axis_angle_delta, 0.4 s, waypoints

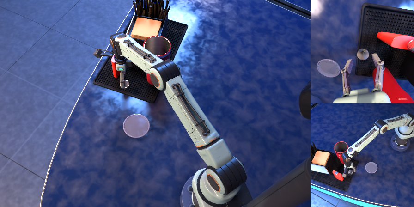R 152 -506 1136, 0 1 -100, -26 -97 -1, 53. Camera 245 156 2028, -17 -50 -85, -96 29 2

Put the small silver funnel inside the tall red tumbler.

position: -0.2 -0.2 -3.9; rotation: -0.94 -0.16 0.30 0.2
